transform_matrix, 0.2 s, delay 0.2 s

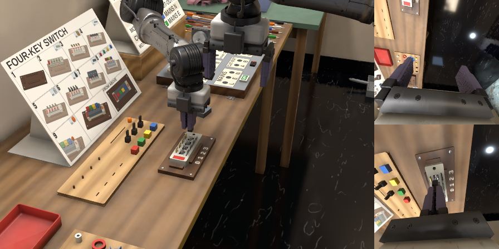R 290 -202 891, 0 0 -100, 0 100 0, 4. L 477 -39 1141, 0 0 -100, 0 100 0, 94. Base. Camera 1263 150 1528, -80 -29 -53, -35 94 0
right matrix: -1.000 -0.003 -0.004 0.290 -0.003 1.000 0.000 -0.202 0.004 0.000 -1.000 0.891; gripper: 0.004
left matrix: -1.000 -0.001 0.000 0.477 -0.001 1.000 0.000 -0.039 0.000 0.000 -1.000 1.141; gripper: 0.094
base: 0.000 0.000 0.000

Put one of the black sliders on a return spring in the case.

right matrix: -1.000 -0.003 -0.003 0.290 -0.003 1.000 -0.002 -0.201 0.003 -0.002 -1.000 0.883; gripper: 0.000
